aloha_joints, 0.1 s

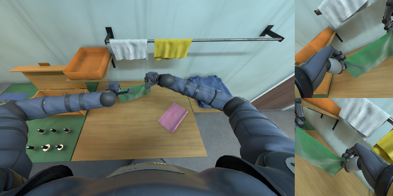R joints 55 33 -71 100 25 -49 51, 606 -30 1049, 25 20 -95, 87 39 31, 1, tips 16 42 122, 21 57 125, 4 58 124, -12 54 121, -28 56 109. L joints 67 46 -94 121 9 -81 100, 542 161 1049, 32 -1 -95, -93 -21 -31, 0, tips 16 -42 122, 22 -57 125, 4 -55 125, -13 -50 121, -28 -54 109. Torso joints 851. Base. Head -3 54. Camera 123 -4 1553, 58 -3 -81, -5 -100 0
[1.167, 0.808, -1.632, 2.108, 0.164, -1.413, 1.742, 0.00, 0.016, -0.042, 0.122, 0.022, -0.057, 0.125, 0.004, -0.055, 0.125, -0.013, -0.050, 0.121, -0.028, -0.054, 0.109, 0.961, 0.570, -1.241, 1.743, 0.440, -0.853, 0.891, 0.01, 0.016, 0.042, 0.122, 0.021, 0.057, 0.125, 0.004, 0.058, 0.124, -0.012, 0.054, 0.121, -0.028, 0.056, 0.109, 0.851, 0.000, 0.000, 0.000, -0.049, 0.951]

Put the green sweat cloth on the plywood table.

[1.108, 0.798, -1.642, 2.072, 0.108, -1.451, 1.808, 0.00, 0.016, -0.049, 0.120, 0.021, -0.051, 0.123, 0.004, -0.055, 0.123, -0.013, -0.051, 0.121, -0.027, -0.054, 0.109, 0.970, 0.523, -1.294, 1.623, 0.472, -0.713, 0.825, 0.00, 0.016, 0.048, 0.120, 0.021, 0.052, 0.124, 0.004, 0.057, 0.124, -0.012, 0.054, 0.121, -0.028, 0.055, 0.109, 0.854, 0.000, 0.000, 0.000, -0.048, 0.951]
